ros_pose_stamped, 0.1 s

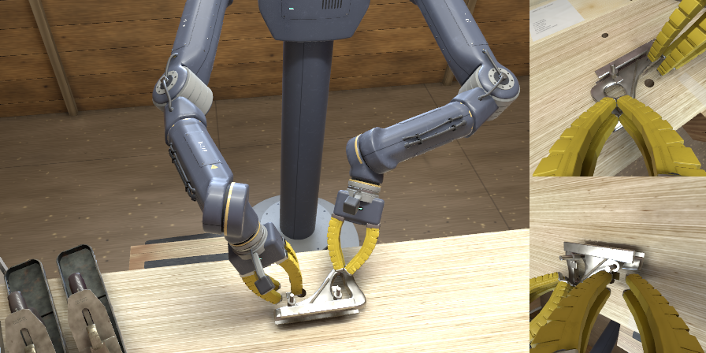R 815 -133 35, 11 43 -90, 9 -90 -42, 20. L 778 -15 34, 66 -27 -70, -38 -93 0, 0. Camera 1345 -196 880, -70 3 -71, 5 100 -1
right_pose: {position: {x: 0.8154, y: -0.1331, z: 0.0355}, orientation: {x: -0.974, y: -0.033, z: -0.064, w: 0.217}}
right_gripper: {position: 0.0202}
left_pose: {position: {x: 0.7780, y: -0.0150, z: 0.0337}, orientation: {x: 0.905, y: -0.179, z: 0.380, w: 0.073}}
left_gripper: {position: 0.0000}

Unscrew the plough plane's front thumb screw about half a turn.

right_pose: {position: {x: 0.8156, y: -0.1340, z: 0.0285}, orientation: {x: -0.974, y: -0.032, z: -0.063, w: 0.216}}
right_gripper: {position: 0.0178}
left_pose: {position: {x: 0.7780, y: -0.0151, z: 0.0306}, orientation: {x: 0.905, y: -0.179, z: 0.379, w: 0.073}}
left_gripper: {position: 0.0004}
